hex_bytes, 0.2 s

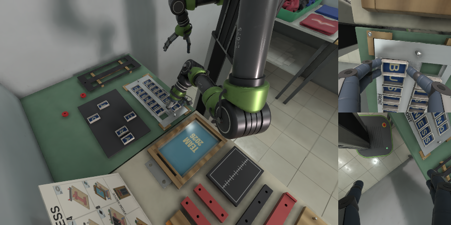R 66 521 838, -21 98 -4, -96 -22 -18, 126, tips 0 -75 146, 12 74 147, -12 74 147. L 59 657 518, -2 99 12, -76 6 -65, 49, tips 0 32 145, 12 -33 146, -12 -33 146. Base. Camera 1534, 3 81 59, 100 -4 0

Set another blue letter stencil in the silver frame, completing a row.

8008008008008008000008008008008008008008008008007FC7F98127B58BD814BAF800800800800800800800800800800800800
